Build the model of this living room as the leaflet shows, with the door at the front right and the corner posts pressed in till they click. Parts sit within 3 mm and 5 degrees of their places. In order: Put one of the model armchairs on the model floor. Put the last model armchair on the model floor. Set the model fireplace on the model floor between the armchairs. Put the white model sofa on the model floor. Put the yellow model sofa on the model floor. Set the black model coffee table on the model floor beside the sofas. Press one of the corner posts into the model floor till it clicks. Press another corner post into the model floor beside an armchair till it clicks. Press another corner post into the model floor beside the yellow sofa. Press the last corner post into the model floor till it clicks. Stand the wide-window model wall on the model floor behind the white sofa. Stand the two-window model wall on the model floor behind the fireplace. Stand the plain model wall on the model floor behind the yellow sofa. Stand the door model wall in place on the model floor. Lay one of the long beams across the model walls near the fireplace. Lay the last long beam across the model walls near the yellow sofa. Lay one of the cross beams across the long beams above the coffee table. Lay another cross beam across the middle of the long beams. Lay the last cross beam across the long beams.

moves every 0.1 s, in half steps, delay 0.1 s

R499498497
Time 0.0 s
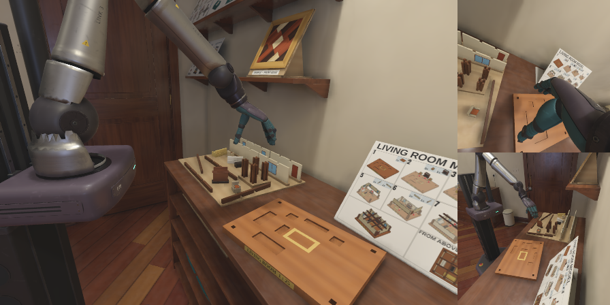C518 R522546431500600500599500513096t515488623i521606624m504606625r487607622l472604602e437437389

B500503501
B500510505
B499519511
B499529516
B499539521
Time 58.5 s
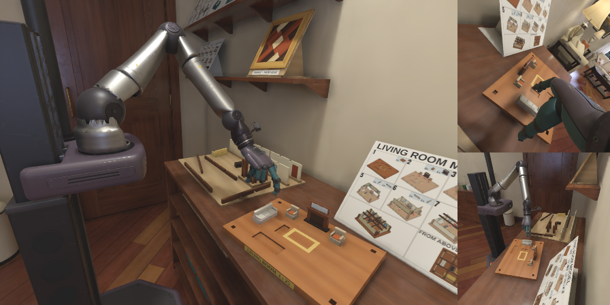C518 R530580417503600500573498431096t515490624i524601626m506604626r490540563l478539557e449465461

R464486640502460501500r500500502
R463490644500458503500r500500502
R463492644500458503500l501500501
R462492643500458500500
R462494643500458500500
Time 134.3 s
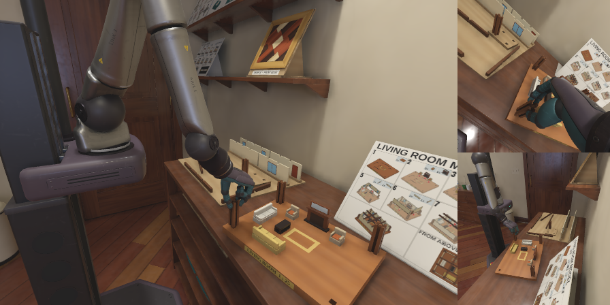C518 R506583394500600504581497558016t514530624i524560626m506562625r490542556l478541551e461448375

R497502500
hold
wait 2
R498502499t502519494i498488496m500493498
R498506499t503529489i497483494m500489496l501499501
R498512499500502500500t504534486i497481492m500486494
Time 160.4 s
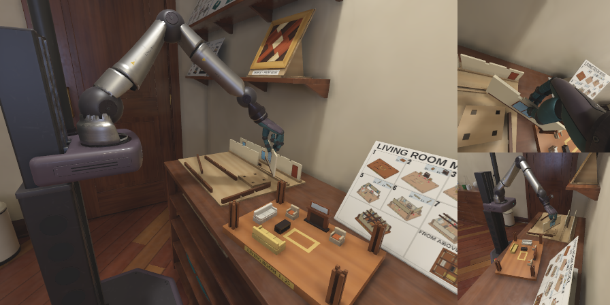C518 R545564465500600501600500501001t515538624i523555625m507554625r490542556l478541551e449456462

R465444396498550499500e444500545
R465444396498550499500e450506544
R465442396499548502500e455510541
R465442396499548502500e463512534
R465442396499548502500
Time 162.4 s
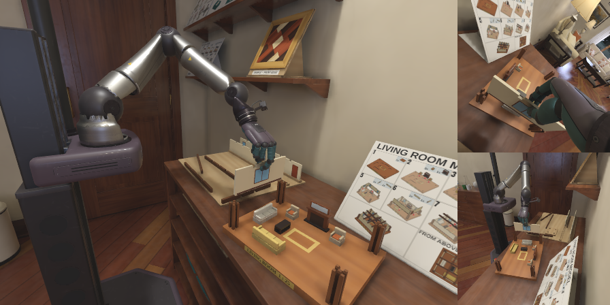C518 R528561412500600500564500423001t515538624i523555625m506554625r489543556l478541551e445466476

hold
R498500499
hold
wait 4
R498498499500498497500
R498498499500496497500
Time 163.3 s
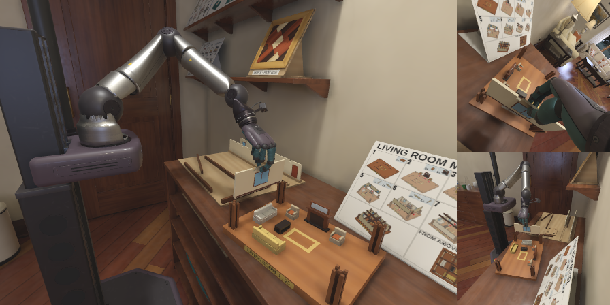C518 R528562412500600500564500423001t515538624i523554625m506554625r489543556l478541551e446467476

R498498499498494496500
R497500498497494495500
R498504496497494495500
R497508498
R498512499
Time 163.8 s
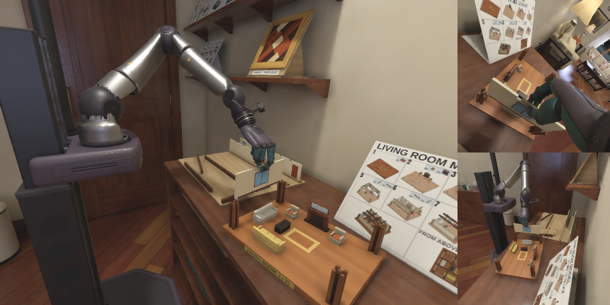C518 R528562412502600499566497425001t515538624i523554625m506554625r489543556l478541551e445465476

R500516497500498497500
R500518497
R500518497
hold
R497506498
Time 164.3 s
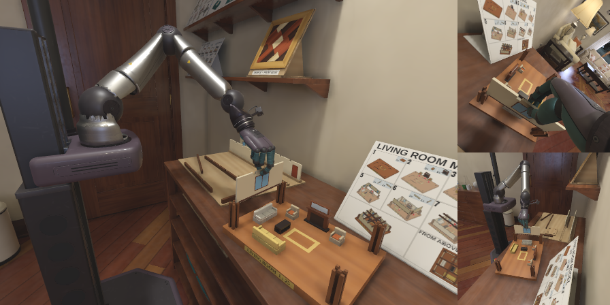C518 R528565412504600498567495426001t515538624i523554625m506554625r489543556l478541551e446466475

hold
hold
Rt501513496m500494498
hold
R500500497
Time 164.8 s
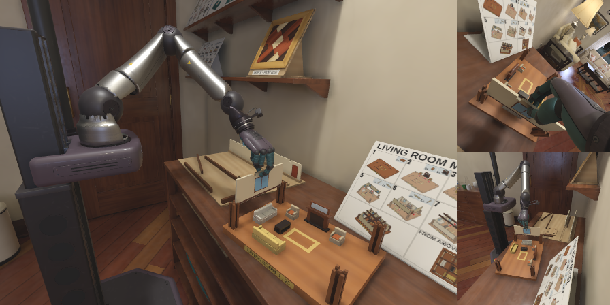C518 R528566412504600498567495426001t515538624i523554625m506554625r489543556l478541551e446466475

R500510497
R498522499
R500534500
R498542499
R500546497
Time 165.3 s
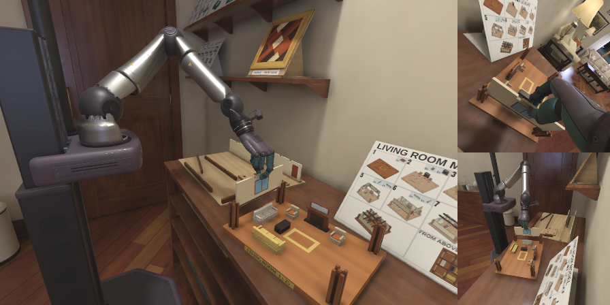C518 R528568412504600498568495426001t515538624i523554625m507554626r489543556l478541551e448467475

R500548497
R498550499
R498548499
R498542499500500500500
R498536499
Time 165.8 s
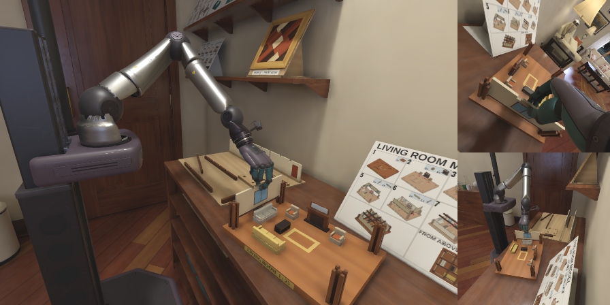C518 R528577412504600498567495426001t515538624i523554625m507554625r489543556l478541551e453471474

R498528499
R498520499
hold
hold
hold
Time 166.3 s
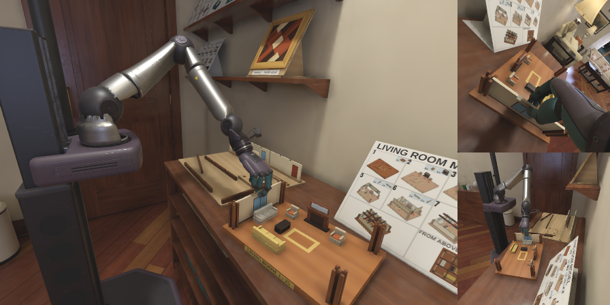C518 R528584412504600498567495426001t515538624i523554625m507554626r489543556l478541551e456473473

hold
R500502497t500507498i500497499m499497498
Rt500499500i500499500m500499500
Rt500498500i500502500m500502500
R498500499t500496500i500504500m500504500
R498488499t500494500i500507500m500509500r500499502l500500501
R499470504t500495500i500506500r501496503l501497503
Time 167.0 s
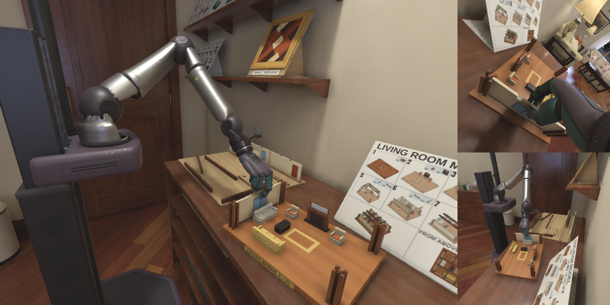C518 R528585412504600498567495426008t515534624i524557625m507557625r489543556l478541551e457473473

R501450524500494500500t500498500r500499505l501498505
R506436551500486500500m500501500r500499504l501499503
R510442584500476500500r500500506l501500502
R513456610502470501500l500501503e434486535
R515474629500464503500r500500504l500500503e440496537
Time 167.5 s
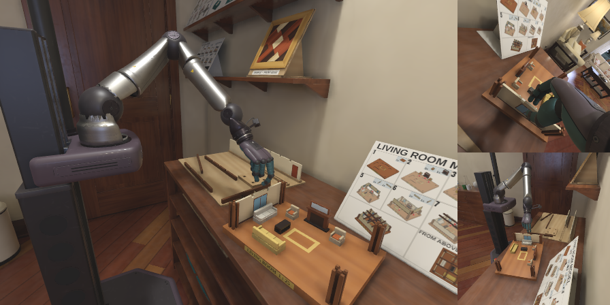C518 R529575420504600498573495432016t515531624i524562625m507563626r490540563l479539555e449470476

R518488639500462503500l500500503e448502533
R517496646502460501500
R518502649502460501500
R518504649502460501500l501500501
R519504647500460500500
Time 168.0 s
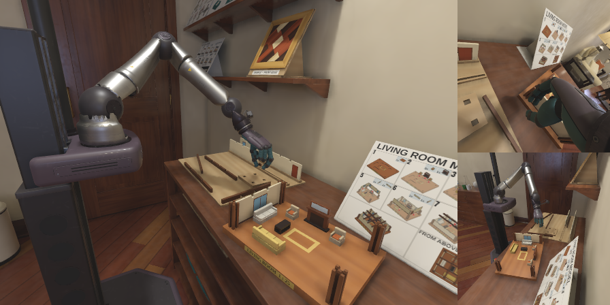C518 R533573448503600499588497453016t515531624i524562625m507563626r490540566l478539559e439469482

R518506649500460500500
R518506649502460501500
R518506649502460501500
R519504647502460501500
R517504646502458501500
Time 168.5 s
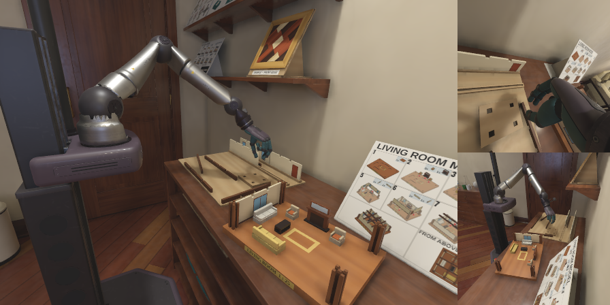C518 R536575478502600500598498479016t515531624i524562625m507563626r490540566l479539559e435472486

R517504646500458500500
R516504648502458501500
R518504649502460501500
R519504647502460501500
R519504647500460500500e529550515
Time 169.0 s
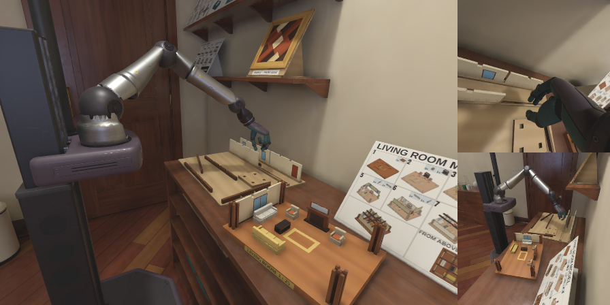C518 R540576508501600500600499507016t515531624i524562625m507563626r490540566l479539559e438476488

R517506646500460500500
R517506646500460500500
R517506640502462501500
R516506635502464501500
R515508616502468501500
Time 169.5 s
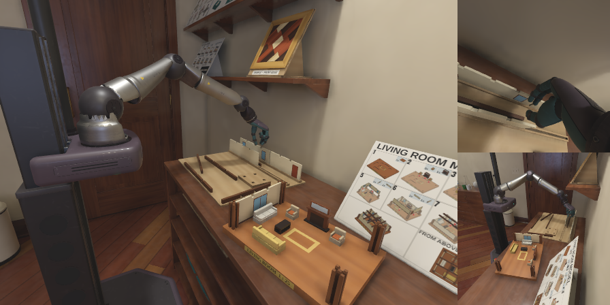C518 R543577534501600500595499531016t515531624i524562625m507563626r490540566l479539559e444487490

R510510597500472500500
R508512565
R504514537500488500500
R500512516
hold
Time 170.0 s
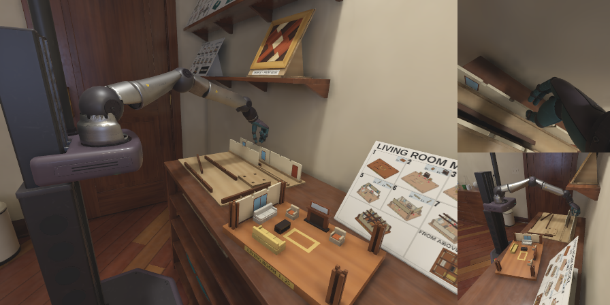C518 R545580553500600499588500547016t515531624i524562625m507563626r490540566l479539559e452500490

hold
hold
hold
R500508497503500500500
R497520498
R497534498
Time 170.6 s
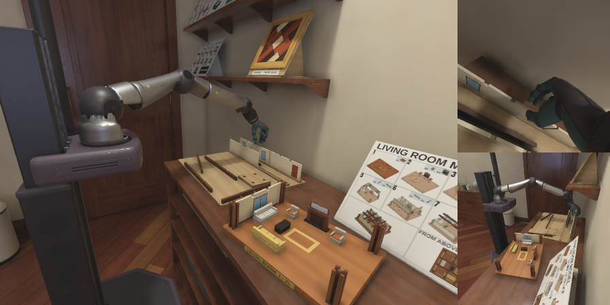C518 R545581553500600500588500548016t515531624i524562625m507563626r490540566l479539559e453501489

R497540498t500505500i500495500m500494500
R500538497
R500530497t500505500i500495500m500494500
R500518497t500505500i500495500m500494500
Rt500505500i500495500m500494500
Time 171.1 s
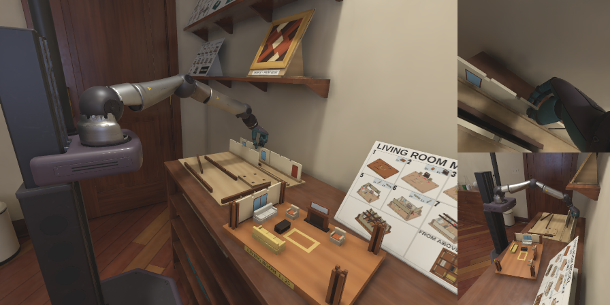C518 R545589553500600500588500548006t515536625i524557625m507556626r490540566l479539559e454505490

Rt500500499i500495500m500499499
Rt501505498i500498499m499497498
Rt501512496i499496498m499494497r500500498l500500498
R498498496502500501500t502519494i498494497m499492497r500500497
R499486494511500506500t502519493i498493497m499491496l501500497
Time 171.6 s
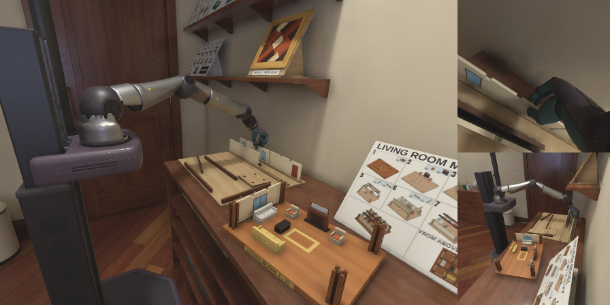C518 R545589553500600500588500548002t515537624i524554626m506554626r490540565l479539559e454506490

R501472493518500509500i498492497r500500497
R501446496517500508500t502517494r500500497l501501498
R498424496l500500498
R485414490506500502500r500500497l500500498
R470412484e464422497
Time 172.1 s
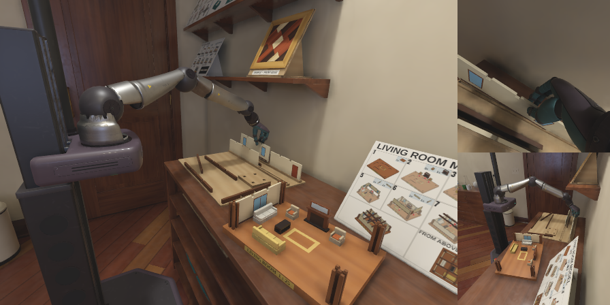C518 R545582553496600508588500548001t515538624i524555626m506554626r490540561l479540555e456499487

R451412472i498491496r500501497l500501498
R437412463
R428412456
R424412451r500501498l500501498
R428412443
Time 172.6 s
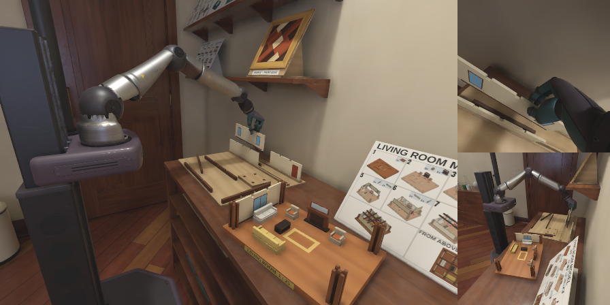C518 R536566549496599510588499547001t515538624i524554625m506554626r490541558l479541553e446480485

R437418435
R462438422499498502500r499502499
R492460410
R521476392499496502500
R538486377
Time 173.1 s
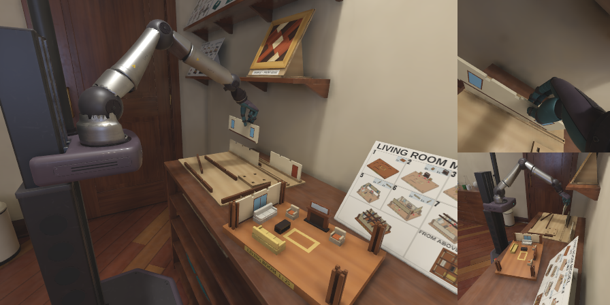C518 R527552534496599509588499548001t515538624i524554625m506554626r490543556l478542551e437461476

R547488366500494500500
R549490363500494500500e551466413
R550490362500494500500e551472413
R549490363502494501500e547478415
R550490362e547482415
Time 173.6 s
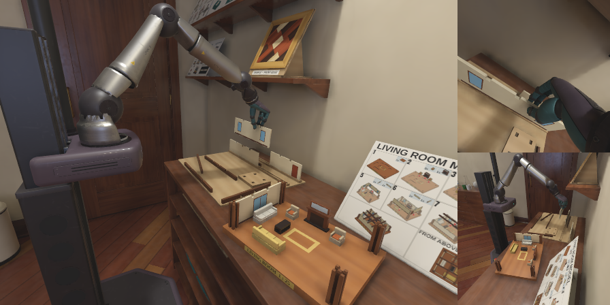C518 R536550508495600509586500551001t515538624i524554625m506554626r490543556l478542551e446453460

R550490362500494500500
R552492360
R550490362500494500500t501517494
R550490362
R550490362502494501500
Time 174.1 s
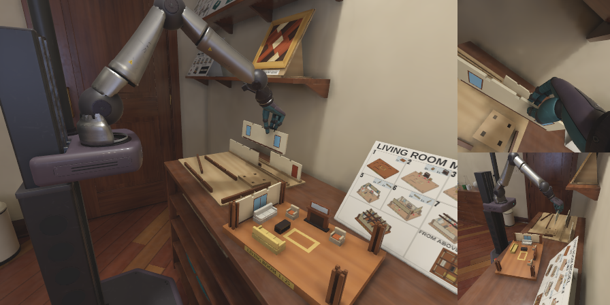C518 R546549484495600508584500554001t515538624i524554625m506554626r490543556l478542551e455450443

R550492362
R550492362500496500500
R550492362500496500500e536520442
R550490362501494498500e537524443
R550492362
